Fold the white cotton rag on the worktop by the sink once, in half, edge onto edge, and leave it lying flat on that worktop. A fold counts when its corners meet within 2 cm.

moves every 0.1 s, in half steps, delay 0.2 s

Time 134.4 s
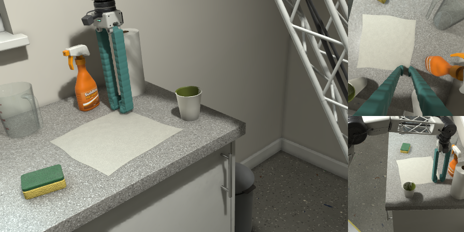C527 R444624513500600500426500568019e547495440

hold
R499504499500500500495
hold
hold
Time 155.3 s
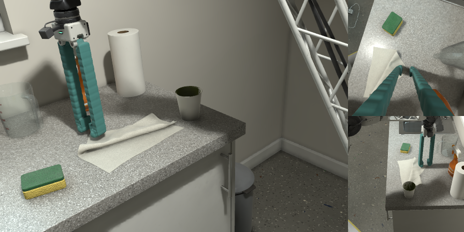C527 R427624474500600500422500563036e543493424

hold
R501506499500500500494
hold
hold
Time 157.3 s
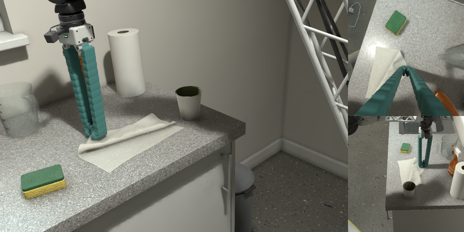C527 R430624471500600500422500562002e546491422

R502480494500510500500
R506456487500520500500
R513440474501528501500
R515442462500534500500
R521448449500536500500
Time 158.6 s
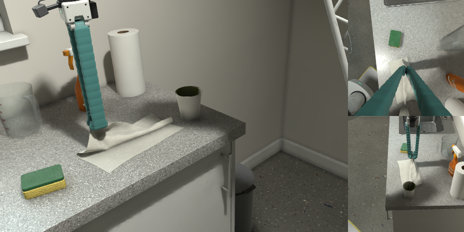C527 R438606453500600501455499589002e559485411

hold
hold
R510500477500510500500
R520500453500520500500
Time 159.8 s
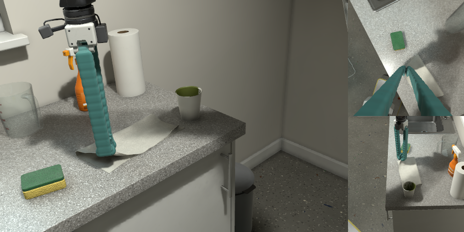C527 R446616433500600501493499600002e568482404

R500514497
hold
R500500500500500500500
hold
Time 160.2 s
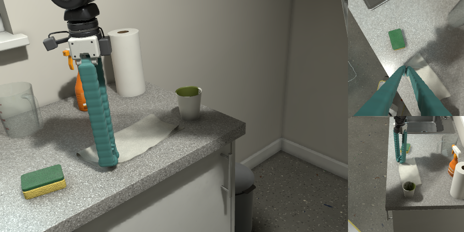C527 R447622432500600500497500600003e568482404

hold
hold
hold
hold
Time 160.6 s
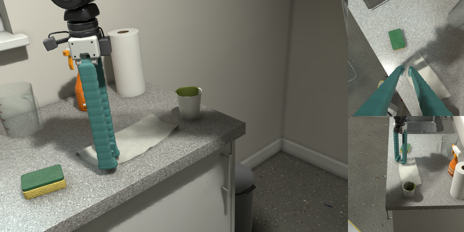C527 R447622432500600500497500600024e568482404

R500502497
R500506494
R500506484
R500502476
R501496469
R501492469
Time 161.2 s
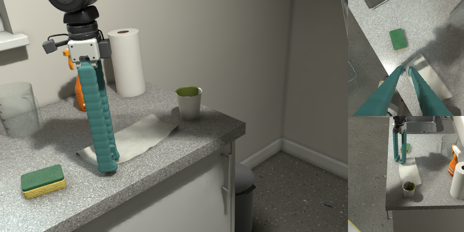C527 R447623429500600500497500600024e568482403

R502494470
R501498474
R500504476
R500508479
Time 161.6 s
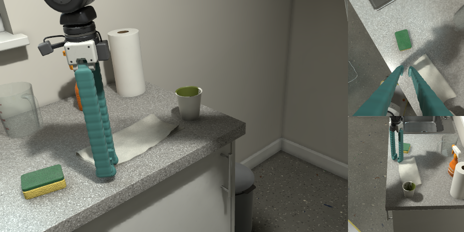C527 R447622423500600500497500600024e569481401

R500510484
R501506490
R501504496
R501502499
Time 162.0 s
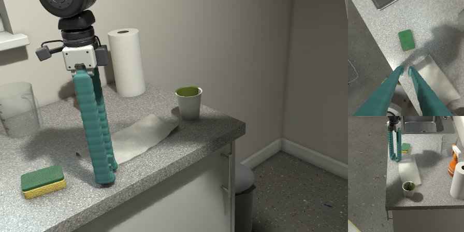C527 R447623419500600500497500600024e569481400

R501502499
hold
hold
hold
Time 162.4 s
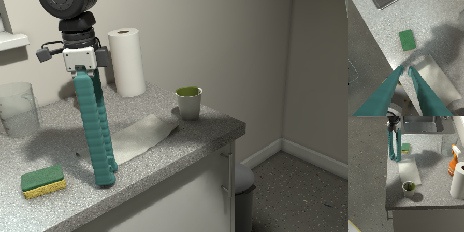C527 R447624419500600500497500600024e569481400

R505478510500498500491
R511458523500496500500
R526450552500486500500
R536460577500474500500
R542472594500468500500
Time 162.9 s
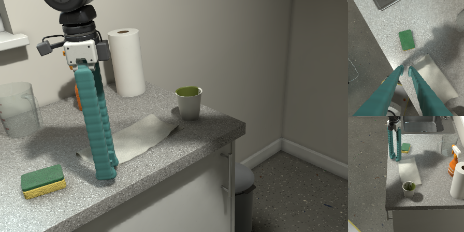C527 R449618422499600500494500600022e573480401

R546484599501464499500
R547494601504462498500
R546498599504462498500
R547504598504462498500
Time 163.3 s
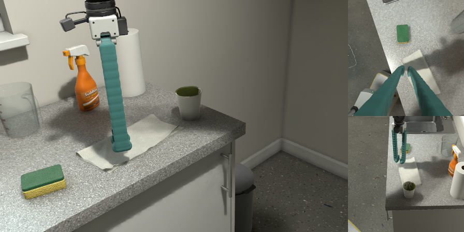C527 R457613439499600498474502596015e578479404

R546508599504462498500
R548510599505462497500
R551514599505462497500
R555522589506466500500
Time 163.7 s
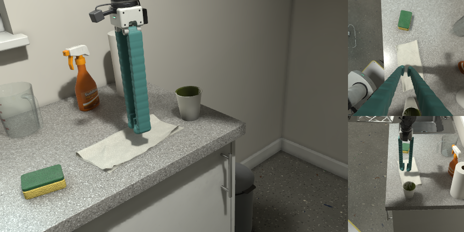C527 R467613460499600497448502585015e581479408

R557526575506472500500
R552526541505484497500
R545526510
R538522488
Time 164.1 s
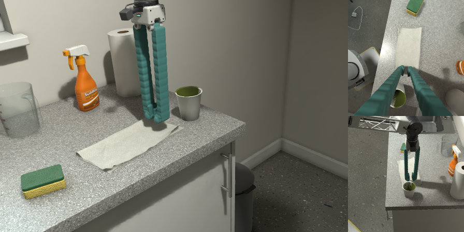C527 R478617479498600498429500570015e584479412

R529516480
R524512476
R521510479
R516506485
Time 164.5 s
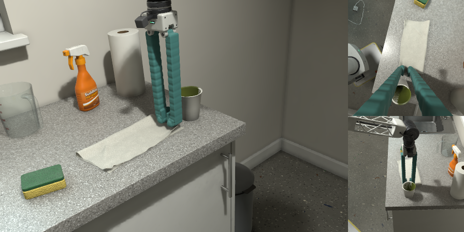C527 R486622478500600500427500569015e588478410

R509506490
R505504494
R503504497
hold
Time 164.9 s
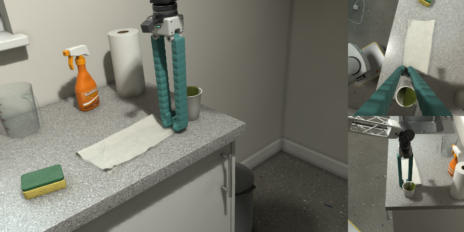C527 R490623475500600500427500569015e592477407

hold
hold
R494474498500500500516
R487446491500500500540
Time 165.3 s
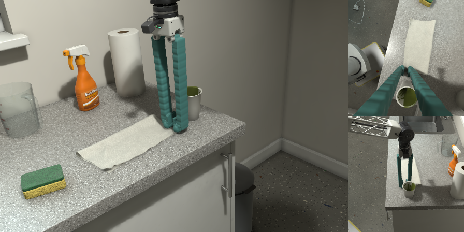C527 R490624475500600500427500569015e592477407

R470424479500500500540
R454418467500500500540
R439422457499498501540
R429432450497498500540
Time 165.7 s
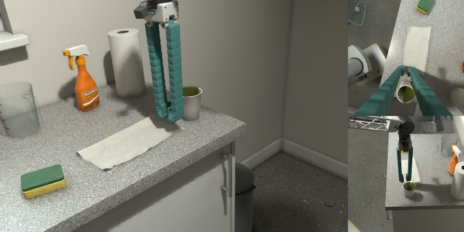C527 R484609470500600501427500569019e592477405

R422444447497500500540
R419454444497500500540
R432468450499500501540
R447482463496500502540
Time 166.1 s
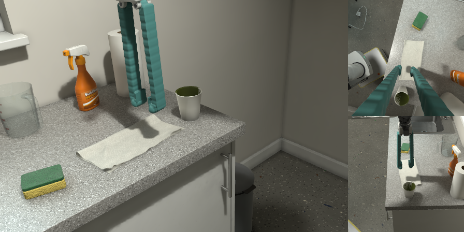C527 R471598461501600501427500568049e587478406

R472492480496500502540
R490498494497500503538
hold
R501500501499500501500
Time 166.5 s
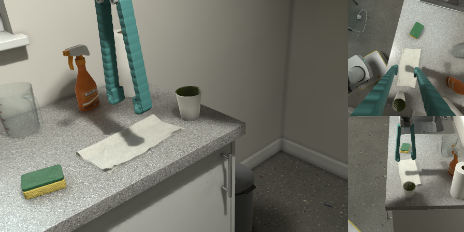C527 R461594454501600500427500568085e580479406

hold
hold
hold
R483508493500506500460
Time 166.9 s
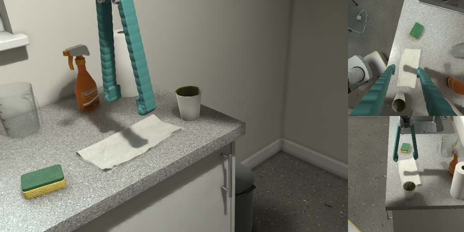C527 R461594454500600500427500568109e580479406

R467518486500512500460
R458530481500516500460
R461532481500520500460
R462532480499524501460
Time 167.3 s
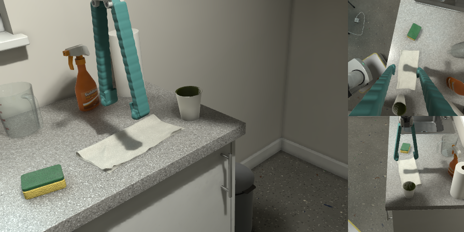C527 R457597453500600500431500572104e578480407

R465536479499524501460
R466538478499524501460
R469540475499526501460
R476540476499526501460
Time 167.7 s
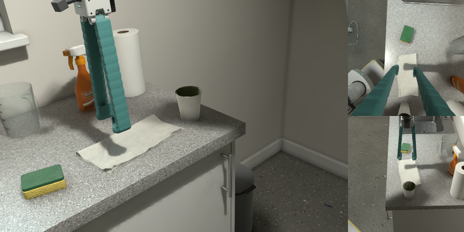C527 R448605448501600500446500584065e569482408

R479542473500524503460
R484542470500520503500
R491538465499516501500
R501534463499510501500
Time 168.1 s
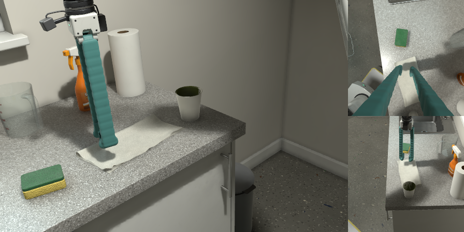C527 R444613443500600500460500592033e565483407

R508528461
R513522461
R512516465
R512512468499500499500
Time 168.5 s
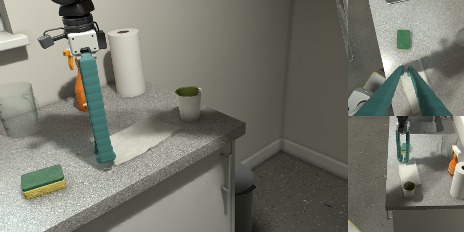C527 R445621434500600500466499594016e566482404

R510510474
R507508480
R506504487
R502502494
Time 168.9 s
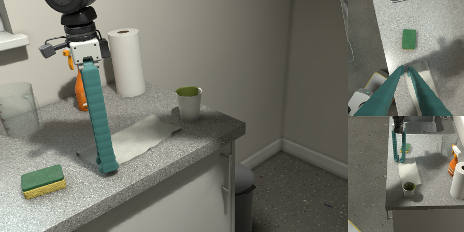C527 R447623429500600500466500594016e567482403

R500502497
hold
hold
hold
R503474505500492500516
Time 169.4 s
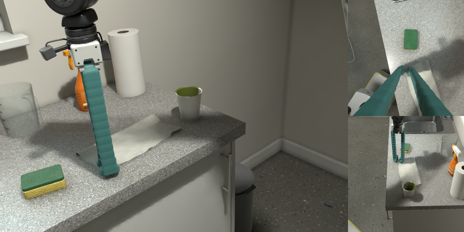C527 R447623427500600500466500594016e568482402

R506446511500484500540
R514426526500474500540
R522422541500468500540
R530422556500464500540
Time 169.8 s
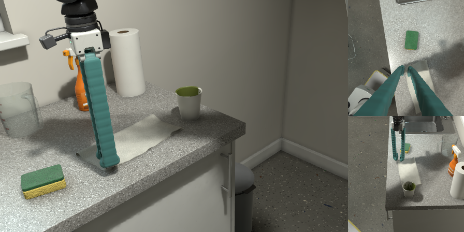C527 R448614430500600500456500590019e571481402

R535432566500464500540
R540444576501466499540
R541452577501468499540
R537466567503478497540
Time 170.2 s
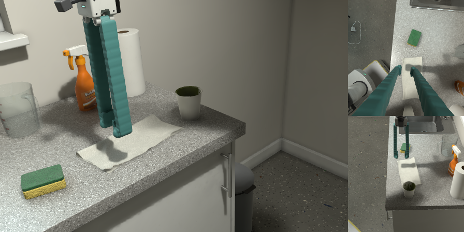C527 R454601441499600499437500577050e577480404

R529478552504490498540
R514492529504498498538
hold
hold
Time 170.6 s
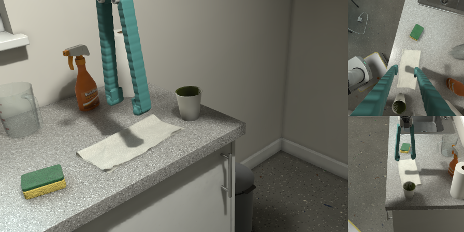C527 R462594454499600499427500568090e581479406

hold
hold
R504500474
R511500448
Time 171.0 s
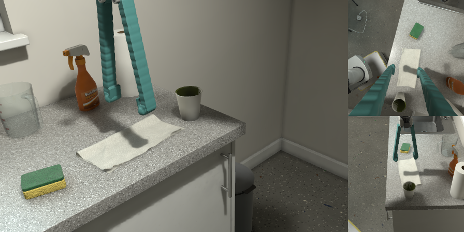C527 R461594454500600500427500568110e581479406

R518498422
R520498408
R521500398
R524500398
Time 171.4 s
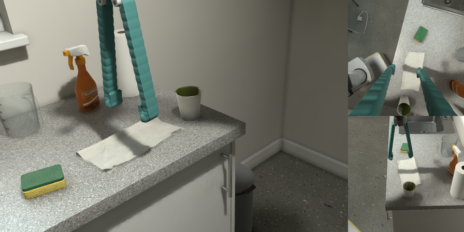C527 R465594440500600501427499568110e587478401

R524500398
R524498398
R521500398
R522500399
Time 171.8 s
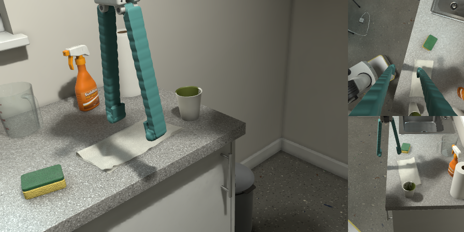C527 R469594418499600502427498568110e596476396

R522500399
R522500399
R522500399
R521500401
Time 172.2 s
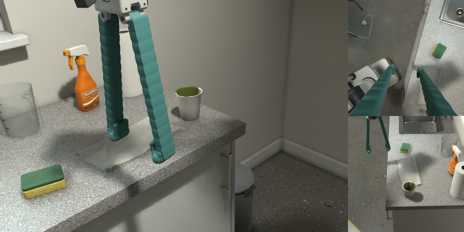C527 R474594397499600502427498568110e603476393

R518500417
R513500437
R508500467
hold
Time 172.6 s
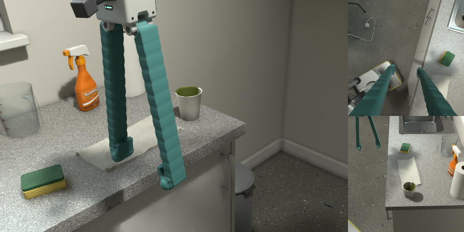C527 R478594381499600502427498568110e605476392

R500500500
hold
R500500500
hold
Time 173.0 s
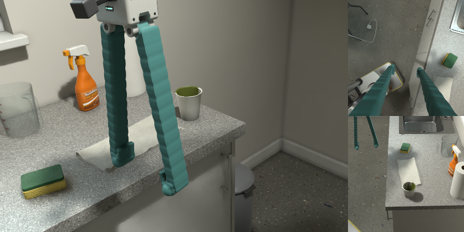C527 R478594378500600500427500568110e606476392

hold
hold
hold
hold
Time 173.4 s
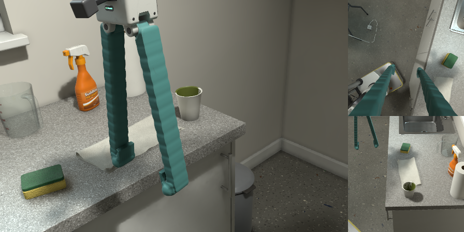C527 R478594378500600500427500568110e606476392

hold
hold
hold
hold
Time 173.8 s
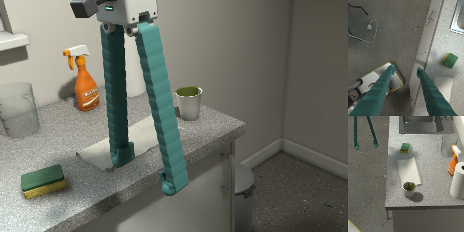C527 R478594378500600500427500568110e606476392

done
